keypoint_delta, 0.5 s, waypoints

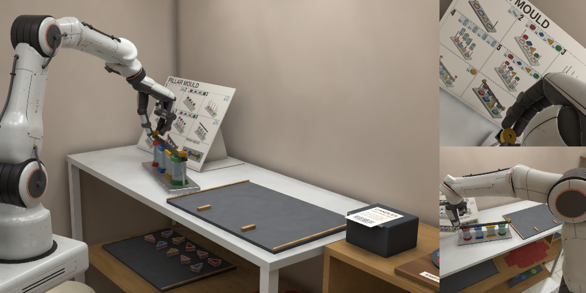R -215 423 1968, -1 100 0, 80 1 60, 19, tips 21 46 177, 33 87 178, 9 87 178, -14 60 80, -31 59 72. Base. Camera 1350, 0 24 97, 100 0 0

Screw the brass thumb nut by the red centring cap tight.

R499500502511500527496500471t502509498i499496499m500496498r500500500l501499501 B500500500
